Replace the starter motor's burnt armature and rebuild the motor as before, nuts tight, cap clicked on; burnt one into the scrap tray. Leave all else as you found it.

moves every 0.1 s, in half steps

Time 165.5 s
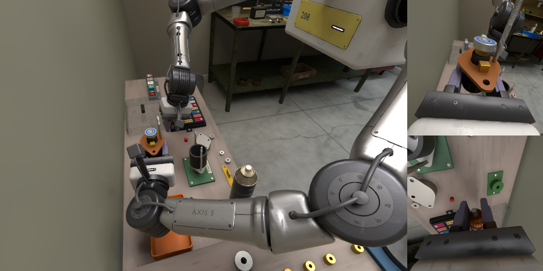C544 R473618379475596493409474467024e483542457 L469596337484500599599500516044e550563281

R515464479471524508500
R515462481473524508500e504504522
R517464481473522506500e503504520
R515464479473522506500
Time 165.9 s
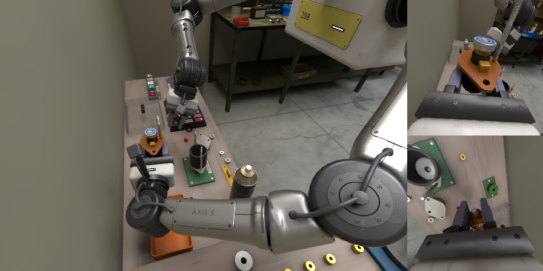C544 R477611374467592477407465491024e484544462 L469596337484500599599500516044e550563281

R515464481473522506500
R517462481471524506500
R515462481471524506500
R515462481473522508500
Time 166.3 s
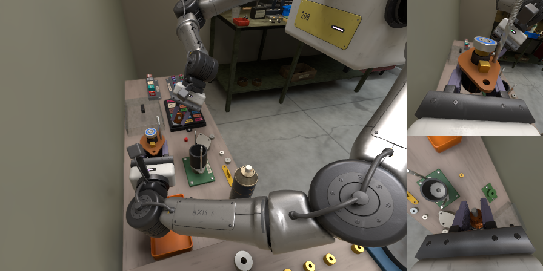C544 R481602370458583464409461516024e486548466 L469596337484500599599500516044e550563281

R515462481473522508500
R515464481471524506500
R515462481471524506500
R515462481473522506500
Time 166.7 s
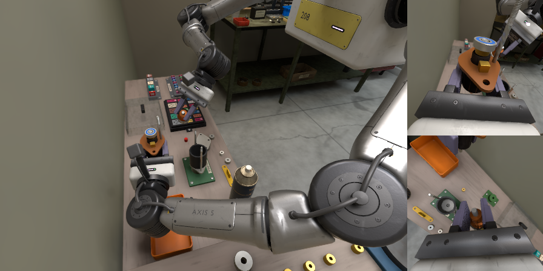C544 R484594366447572455416463540024e489555466 L469596337484500599599500516044e550563281

R515462481473522506500
R516462483471522506500e513526486
R516462483471524506500
R516462483473524506500
